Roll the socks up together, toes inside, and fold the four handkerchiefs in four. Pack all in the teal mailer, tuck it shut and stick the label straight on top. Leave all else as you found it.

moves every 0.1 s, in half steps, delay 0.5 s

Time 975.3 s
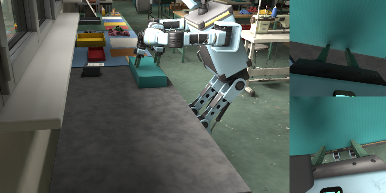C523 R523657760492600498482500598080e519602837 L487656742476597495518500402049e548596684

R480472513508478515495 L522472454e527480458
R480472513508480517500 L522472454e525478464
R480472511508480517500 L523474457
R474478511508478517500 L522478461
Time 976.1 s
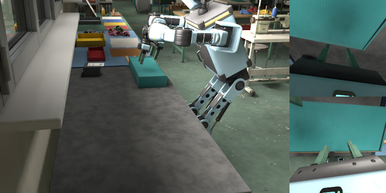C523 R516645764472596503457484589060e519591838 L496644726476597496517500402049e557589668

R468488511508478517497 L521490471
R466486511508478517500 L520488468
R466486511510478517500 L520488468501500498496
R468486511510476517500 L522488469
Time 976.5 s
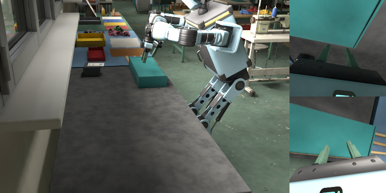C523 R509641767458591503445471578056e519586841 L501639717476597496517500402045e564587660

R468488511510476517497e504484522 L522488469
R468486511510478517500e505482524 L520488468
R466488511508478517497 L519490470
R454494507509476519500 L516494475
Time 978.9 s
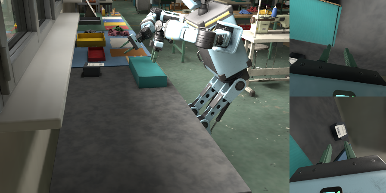C523 R461638775420553471443418506037e523586862 L515633695476597495517500402041e583586644

R468524497505484512500
R475524486504488509500
R478524481502488507500
R478526481502488507497
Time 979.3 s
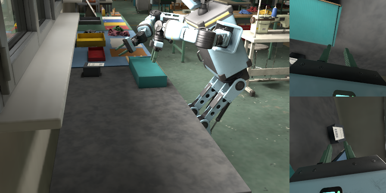C523 R451643776420545460453412495037e523591864 L515633695476597495517500402041e583586644

R476526483502490507500
R478526483502490509500
R478524481502490509500
R480524484502490507500
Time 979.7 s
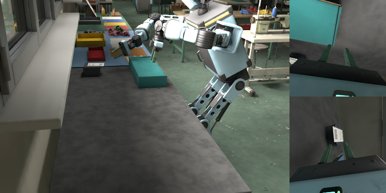C523 R443649775422539451463408486034e522599862 L515633695476597495517500402041e583586644

R486514490
R496504499501498502500
hold
R500500500500500500500
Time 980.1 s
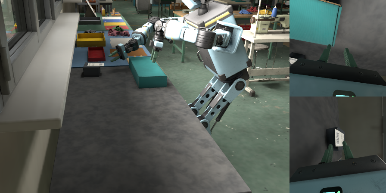C523 R439653772424536446469407482031e521604859 L515633695476597495517500402041e583586644

hold
R500500500500500500497
R497502497
R493502496
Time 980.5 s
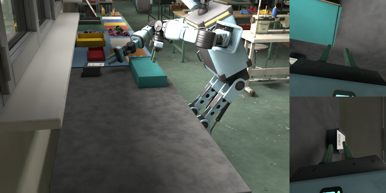C523 R436657769425534443473406479031e521609856 L515633695476597495517500402041e583586644

R492504493
R492504493
R492504493
R492504493
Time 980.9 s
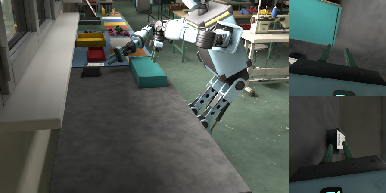C523 R436657769425534443473406479028e521609856 L515633695476597495517500402041e583586644

R492504493
R493504494
R493504494
R492504493
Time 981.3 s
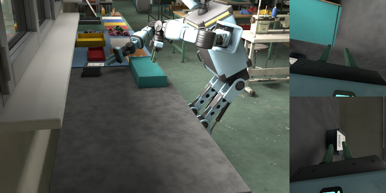C523 R434657768425534443473406479028e521610853 L515633695476597495517500402041e583586644

R492504493
R492504493
R492504493500500500497
R492502493
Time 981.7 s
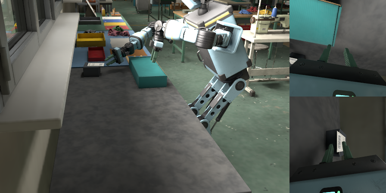C523 R432658767425534443473406479028e520611851 L515633695476597495517500402041e583586644

R492504493
R492504493
R491504495
R492504493
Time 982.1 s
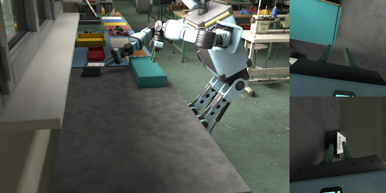C523 R430659765425534443473406479028e520612848 L515633695476597495517500402041e583586644

R492504493
R492504493
R493504494
hold
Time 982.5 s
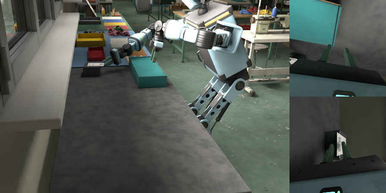C523 R428660764425534443473406479025e520613845 L515633695476597495517500402041e583586644

R498500499
hold
hold
hold
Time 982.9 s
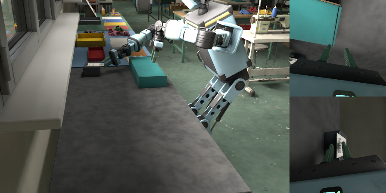C523 R426661762426534443473406479025e520615841 L515633695476597495517500402041e583586644

hold
R502498501
hold
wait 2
R500500500500500500495
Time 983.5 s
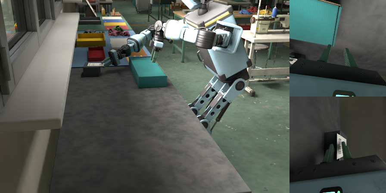C523 R426661762425534443473406479025e520615841 L515633695476597495517500402041e583586644

hold
R500500500500500500495
hold
R500500500500500500495
hold
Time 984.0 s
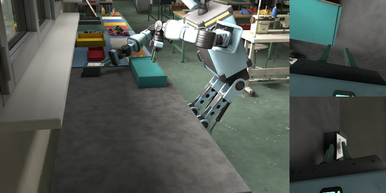C523 R426661762425534443473406479021e520615841 L515633695476597495517500402041e583586644

R500500500500500500497
hold
R500500500500500500497
hold
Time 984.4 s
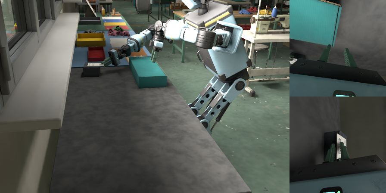C523 R426661762425534443473406479012e520615841 L515633695476597495517500402041e583586644

hold
R500506500502500499500
hold
R500506500502500499504
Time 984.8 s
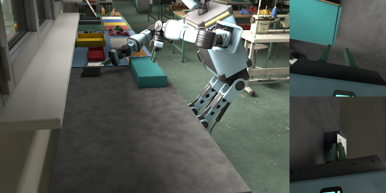C523 R426661762425534443473406479006e520615841 L515633695476597495517500402041e583586644

hold
hold
hold
hold
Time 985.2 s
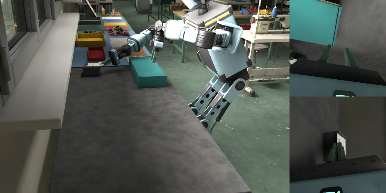C523 R426660762425533443473406481005e520615842 L515633695476597495517500402041e583586644

R500502500
R498498499
R496494499
R496492499504500499500
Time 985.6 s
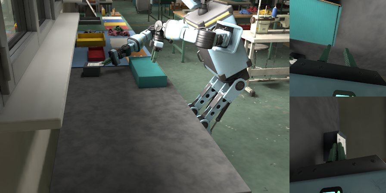C523 R426660762425533442473406481005e520615842 L515633695476597495517500402041e583586644

R496492499504500499504
R496490501
R496490501502500501490
R496488499
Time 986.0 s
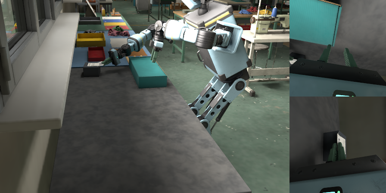C523 R426659762425533443473406481004e520614842 L515633695476597495517500402041e583586644

R498488499
R498488499
R498490499501500498500
R496490499
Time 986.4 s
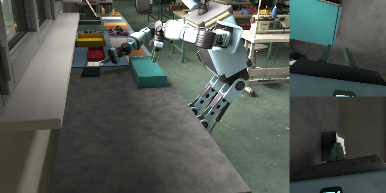C523 R425657762425535443473406478000e519610841 L515633695476597495517500402041e583586644

R496488499
hold
R500498500
hold
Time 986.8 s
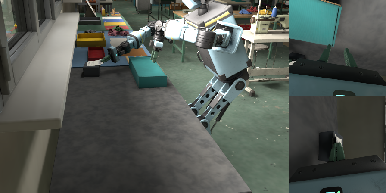C523 R425655762425535443473406478000e519609841 L515633695476597495517500402041e583586644

hold
hold
R500496500
R501490498
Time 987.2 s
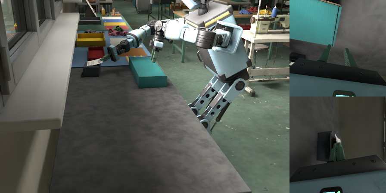C523 R424653762425535444472406478000e519606840 L515633695476597495517500402041e583586644

R502488499
R502488501
R500490500
R501490498
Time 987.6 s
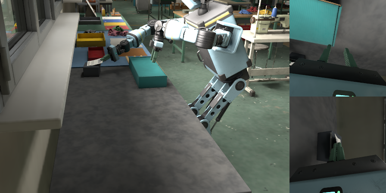C523 R424653762425535444472406478000e519606840 L515633695476597495517500402041e583586644

R501488498499498502500
R500488500
R502490501
R500488500
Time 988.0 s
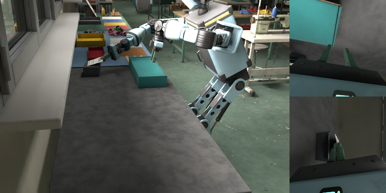C523 R425650762425535444472406478000e519603841 L515633695476597495517500402041e583586644

R500488500
R502490499
R500492500
R500496500
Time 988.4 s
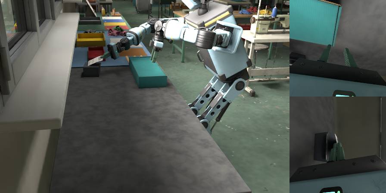C523 R425648762426535443473406478000e519603841 L515633695476597495517500402041e583586644

hold
hold
R520494502498500501500
R541486502496500501500
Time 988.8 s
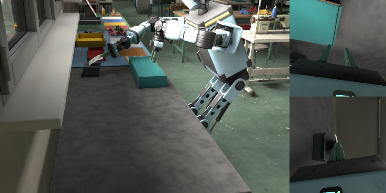C523 R425646761426535443473406478000e519600842 L515633695476597495517500402041e583586644

R549482502494498500500e504482543
R550480500e504480537
R550482500496498501500
R550482500496498501500
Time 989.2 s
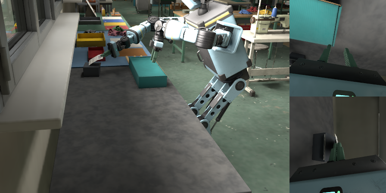C523 R425645761425534443473406478000e519600842 L515633695476597495517500402041e583586644

R548482499496498501500
R550484500496498501500
R555490497496498501500
R559496496496498501500
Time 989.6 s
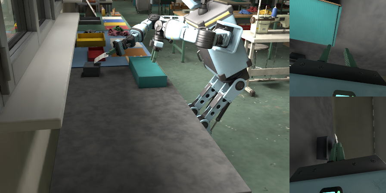C523 R436641762426532441474405481000e519597850 L515633695476597496517500402041e583586644

R562502495496498499500e506502523
R562500495494498498500e505502518
R562500495494498500500e506508521
R562500495496498501500
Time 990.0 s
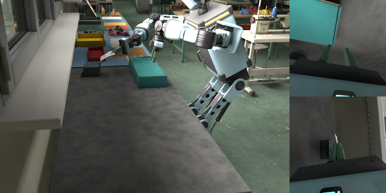C523 R449638762426529439475404485000e521596860 L515633695476597496517500402041e583586644

R562502495496498501500 L500500500
R562500495496498501500
R562502495496498501500
R562500495496498501500e502508507
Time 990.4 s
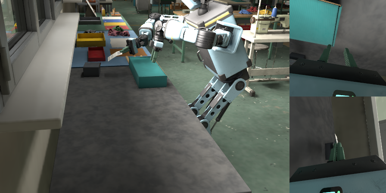C523 R463638761427527437475404488000e522597865 L515632695476597496517500402041e583586644

R562500495496498501500e501506502
R562500495496498501500
R555504497
R548506499498498499500
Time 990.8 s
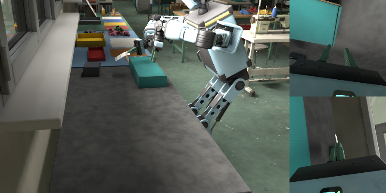C523 R477638760428525435475404491000e524600868 L515632695476597496517500402041e583586644

R544506498498498501500
R544508498e499512498
R544506498498498499500e499510496
R546506499498498499500e500512494
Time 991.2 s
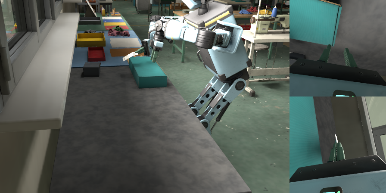C523 R490638759429523434476403493000e524602868 L515632695476597495517500402041e583586644

R546508499e498516491
R546508499498500499500e499520489
R544506500498500501500e499520489
R544506498498500501500e497518489
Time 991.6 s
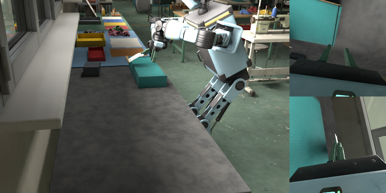C523 R498639759429522433476403494000e524605868 L515632695476597495517500402041e583586644

R546506499498498499500e500520485
R542506500e501522488
R525504501498500499500e500514492
hold
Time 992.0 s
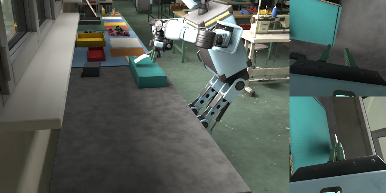C523 R508641759430521432476403495000e524608866 L515632695476597495517500402041e583586644

hold
R500502500
L499500504
R496504499 L492500519
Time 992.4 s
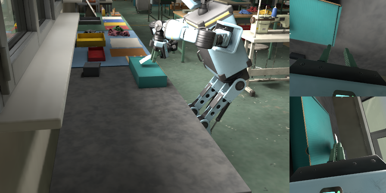C523 R517642759430520431476403496000e524612864 L515632695476597495517500402041e583586644

R492506498 L487500536501500498500
R492508498 L483502543501500496500
R492508498 L483502545501500496500
R492508498 L485500544501500496500
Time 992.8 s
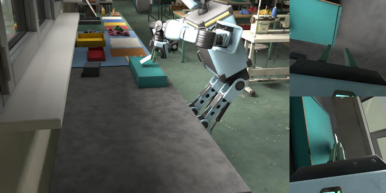C523 R518642759430520431476403496000e524613864 L515632696476597495517500402041e582586644

R492508498 L485500544
R492508498 L483500545501498498500
R494508498502502501500 L482502547501498496500e465490534
R498510499 L481506557502500494500
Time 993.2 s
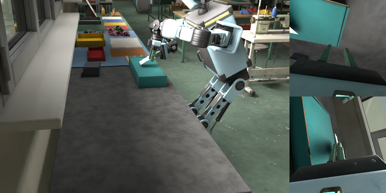C523 R516644758430520431476403496000e524614864 L511633704478598496518500402041e575585650

R502512501500500500500 L478512567502500494500
R503514503 L477516572502500494500
R503514503 L476516574501500496500
R504514499 L476516574501500496500
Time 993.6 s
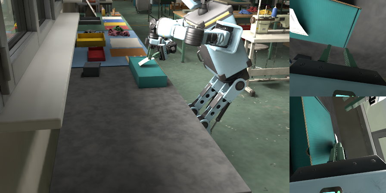C523 R515645758430520431476403496000e524614864 L508633712481598496518500402041e569585655

R504514499 L477516570502500494500e463500562
R504512501 L483518558
R504510501e499502496 L490520543501500498500
R504510501 L492524535
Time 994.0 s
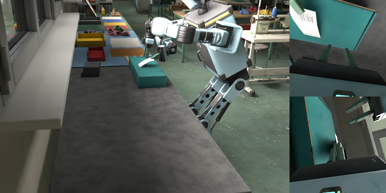C523 R515648758430520432476403496000e524616863 L503635727485599497518500402041e559585665

R502508499 L492524535501502498500
R502508501 L492522535
R502510501 L492522535501500498500
R502510501 L492524535
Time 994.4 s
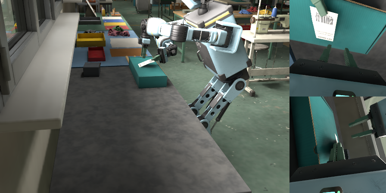C523 R516651758430520432476403496000e525618863 L499640742489599498519500402041e550586680

R504508499 L490522533501500498500
R502506501 L494512521
hold
R500500500
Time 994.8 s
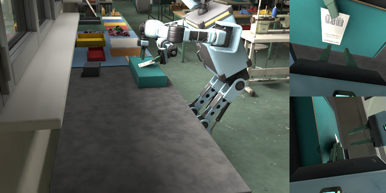C523 R516653758430520432476403496000e525619862 L497644748490599498518500402041e548588686

hold
L500502500500500500492
L500508500
L500514500501500498492
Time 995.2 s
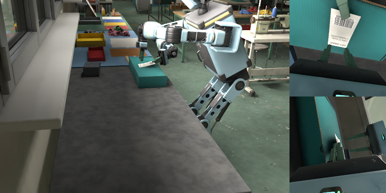C523 R517654758430520432476403496000e525621862 L496648754491600498518500402041e545591692

L499516498501500496500
L499516498501500496494
L500516500
L500516500501500498493
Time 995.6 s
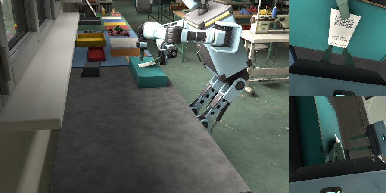C523 R517654758430520432476403496000e525621862 L496648754491600498518500402033e545592692

L499516498
L499516498499500496495
L500516500
L500516500501500498500e499502504
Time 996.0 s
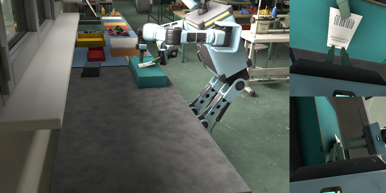C523 R517654758430520432476403496000e525621862 L496651754494600499518500402020e545593692

L500510500
hold
L500502500
hold
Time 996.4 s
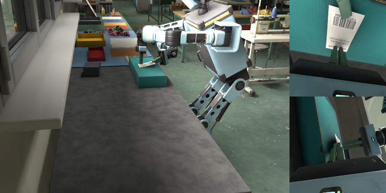C523 R517654758430520432476403496000e525621862 L496655753496600499518500402006e545596693

hold
L500504500
L500506500
L500508500
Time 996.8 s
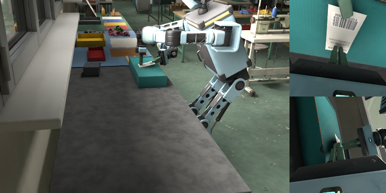C523 R517654758430520432476403496000e525620862 L496657753496600499518500402006e545596693

L500508500
L500510500
L500510500
hold
hold
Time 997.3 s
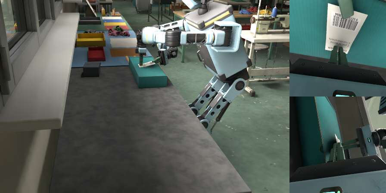C523 R517654758430520432476403496000e525620862 L495658753496600499518500402006e545597693

L500508500500500500509
hold
hold
hold
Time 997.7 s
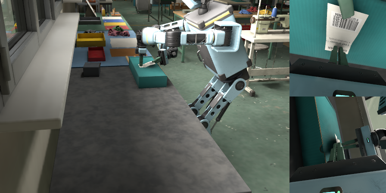C523 R517654758430520432476403496000e525620862 L496658753496600499518500402006e545597693

L500510500500500500511
hold
hold
L501508496
L501508496500500500509
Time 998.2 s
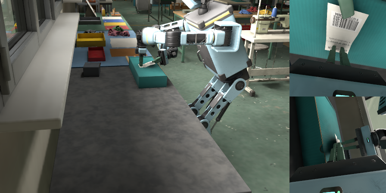C523 R517654758430520432476403496000e525620862 L495658753496600499518500402014e545597693

hold
hold
hold
L499508496498500499510
